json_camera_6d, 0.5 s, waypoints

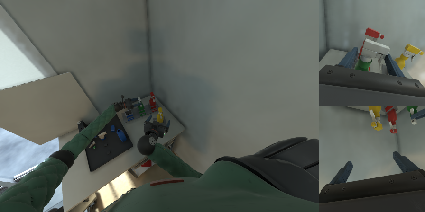R 1 86 660, 28 -44 86, -95 -23 19, 110. L -191 -44 999, 92 -26 30, 40 61 -69, 74. Base. Camera 901, 0 -66 -75
{"right": {"position": [0.001, 0.086, 0.660], "rotation": [-0.110, 0.871, 0.479, -0.955, -0.227, 0.193], "gripper": 0.110}, "left": {"position": [-0.191, -0.044, 0.999], "rotation": [0.004, -0.750, -0.661, 0.402, 0.607, -0.686], "gripper": 0.074}, "base": [0.000, 0.000, 0.000]}

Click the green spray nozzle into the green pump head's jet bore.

{"right": {"position": [0.002, 0.086, 0.661], "rotation": [-0.110, 0.871, 0.479, -0.955, -0.227, 0.193], "gripper": 0.110}, "left": {"position": [-0.232, -0.028, 0.984], "rotation": [0.086, -0.731, -0.677, 0.400, 0.648, -0.649], "gripper": 0.074}, "base": [0.000, 0.000, 0.000]}
